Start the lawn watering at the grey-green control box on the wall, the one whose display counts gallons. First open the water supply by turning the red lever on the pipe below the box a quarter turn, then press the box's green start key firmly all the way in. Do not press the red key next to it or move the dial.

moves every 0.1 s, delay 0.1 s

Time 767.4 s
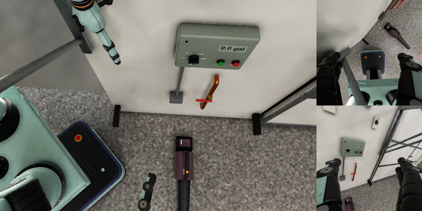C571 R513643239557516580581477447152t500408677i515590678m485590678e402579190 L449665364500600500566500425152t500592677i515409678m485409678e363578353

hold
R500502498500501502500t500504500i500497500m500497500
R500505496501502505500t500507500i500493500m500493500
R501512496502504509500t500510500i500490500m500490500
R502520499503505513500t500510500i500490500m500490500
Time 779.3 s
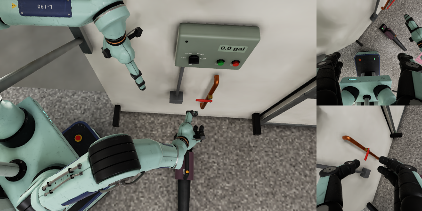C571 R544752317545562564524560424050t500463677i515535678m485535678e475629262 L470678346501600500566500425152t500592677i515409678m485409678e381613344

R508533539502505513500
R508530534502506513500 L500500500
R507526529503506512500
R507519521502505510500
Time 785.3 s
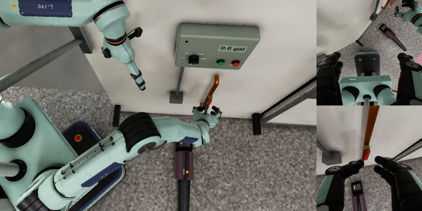C571 R564777340534571562593485466027t500474677i515524678m485524678e485657283 L470679347500600500566500425152t500592677i515409678m485409678e381613344

R492447494498497499500
R493446496498497499500
R494447498498498498500
R495446500498498498500
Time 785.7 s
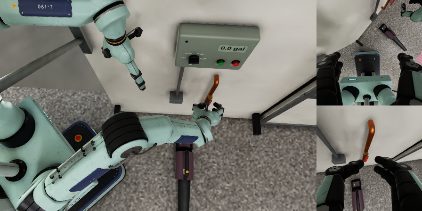C571 R560752336533572561594482470027t500474677i515524678m485524678e477640278 L470678346500600500566500425152t500592677i515409678m485409678e381613344

R496446502498497499500
R497446504498497499500e475476497
R497447506498498499500e475479501
R497447509498498498500e476482501
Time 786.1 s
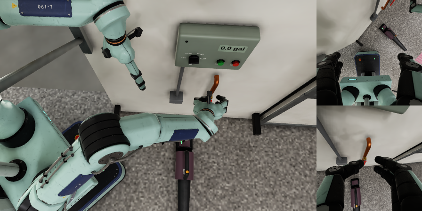C571 R559730337533572561594479474027t500474677i515524678m485524678e467627274 L470678346500600500566500425152t500592677i515409678m485409678e381614344

R499449509498497498500e480486501
R500454510e483490503
R500461510499498499500e487493504
R500470509499498498500
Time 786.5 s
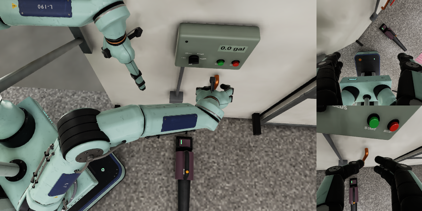C571 R558709340533573560594476478027t500474677i515524678m485524678e458621274 L470678346500600500566500425152t500592677i515409678m485409678e381613344

R501481506
R501491503
R500498501
hold
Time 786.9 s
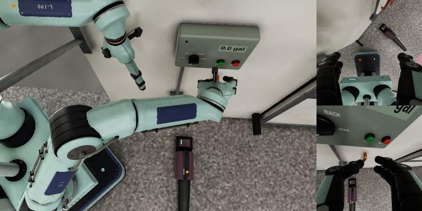C571 R558700343533573560594474479027t500474677i515524678m485524678e455620275 L470679347500600500566500425152t500592677i515409678m485409678e381613344

hold
R500500505t500502500i500498500m500498500
R500499510t500505500i500495500m500495500
R500499515t500505500
R501499518t500505500i500495500m500495500
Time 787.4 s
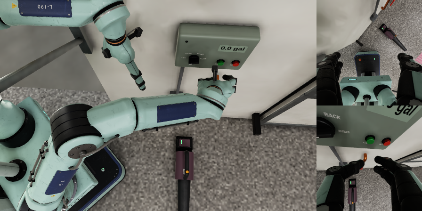C571 R558700344533573560594474479026t500475677i515524678m485524678e455620277 L470678346501600500566500425152t500592677i515409678m485409678e381613344

R501500517t500505500i500495500m500495500
R501500515t500505500i500495500m500495500
R500499512500500500500t500505500i500495500m500495500
R500499510t500505500i500495500m500495500
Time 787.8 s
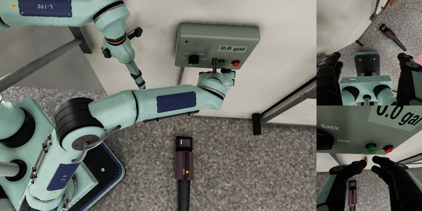C571 R558700352533573560594474479011t500482677i515517678m485517678e456623281 L470679347501600500566500425152t500592677i515409678m485409678e381613344

R501500508t500505500i500495500m500495500
R501500507t500505500i500495500m500495500
R500500506t500505500i500495500m500495500
R500500505t500503499i500497499m500498499
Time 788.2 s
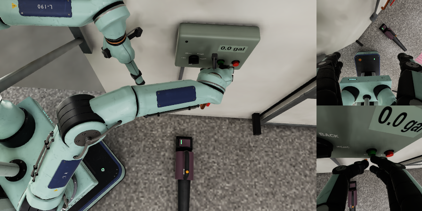C571 R559700355533573560594474480001t500488677i515512678m485512678e456625283 L470678346501600500566500425152t500592677i515409678m485409678e381613344

R500500505t500509496i500491497m500492497
R499500505t500517492i500486494m500487494
R498500505t500520489i500482492m500483492
Rt500513493i500487494m500489495
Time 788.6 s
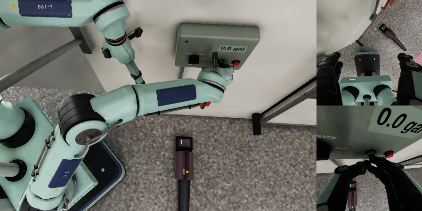C571 R559700356533573559594474479000t500495675i515507677m485506677e456625284 L470678346500600500566500425152t500592677i515409678m485409678e381613344

R498500506t500506497i500492497m500493497
Rt500500499i500497499m500498500
Rt500497501i500500501m500501501
R497499500
R497499490
R497500475
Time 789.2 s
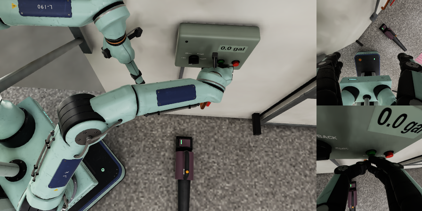C571 R559700356533573560594474479000t500493675i515507678m485506678e456625284 L470678346500600500566500425152t500592677i515409678m485409678e381613344

R498500458i500499499
R498499450i500499499e498483470
R498499450
R497500459
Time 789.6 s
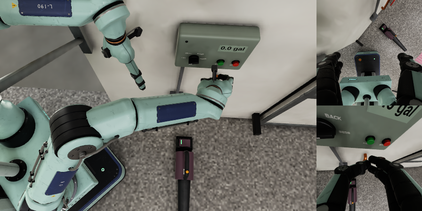C571 R558700341533573560594474479000t500493675i515507678m485506678e455619274 L470678346500600500566500425152t500592677i515409678m485409678e381614344

R498500471t500501500m500499499
R499501483
R499501495
R499500500
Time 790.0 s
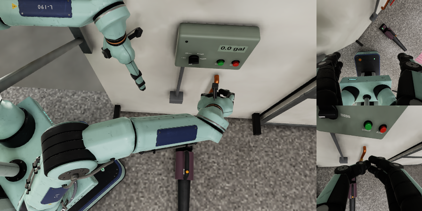C571 R557700328533573560594474479000t500493675i515507678m485506677e455615265 L470678346500600500566500425152t500592677i515409678m485409678e381614344

Rm500499500
hold
Rt500499500i500500501m500500501
R500500496t500481507i500519506m500519506
R500500493t500444510i500555508m500552508
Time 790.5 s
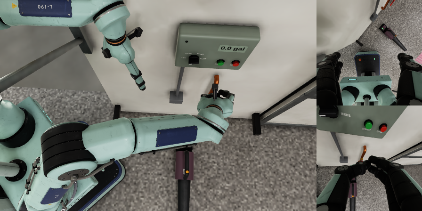C571 R557700328533573560594474480000t500493675i515507678m485506678e455615265 L470679346501600500566500425152t500592677i515409678m485409678e381614344

R500499494t500429505i500568503m500578500
Rt500440496
Rt500463490i500538491m500538491
Rt500482493m500515495
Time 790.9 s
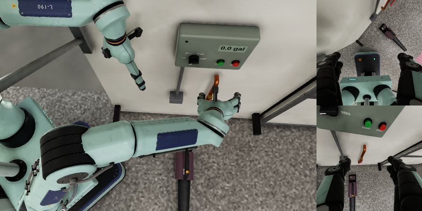C571 R557700326533573560594474480108t500434685i515563686m485566685e455614263 L470678346500600500566500425152t500592677i515409678m485409678e381614344

hold
hold
hold
hold
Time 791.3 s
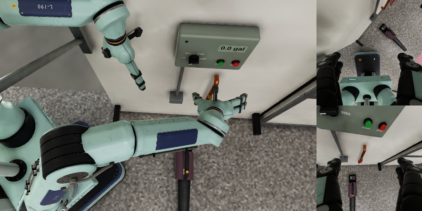C571 R557700326533573560594474480152t500408677i515590678m485591678e455614263 L470678347501600500566500425152t500592677i515409678m485409678e381614344

hold
hold
hold
hold
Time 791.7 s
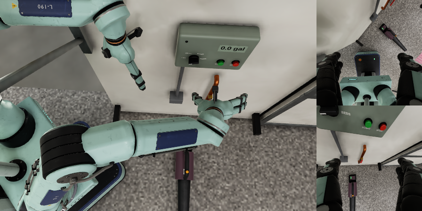C571 R557700326533573560594474480152t500407677i515590678m485591678e455614263 L470678347501600500566500425152t500592677i515409678m485409678e381614344

hold
hold
hold
hold
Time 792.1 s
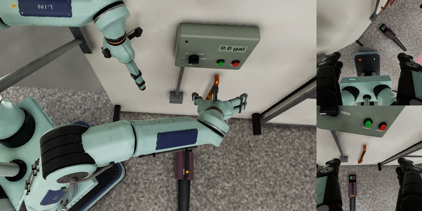C571 R557700326533573560594474480152t500407677i515590678m485591678e455614263 L470678347501600500566500425152t500592677i515409678m485409678e381614344

done
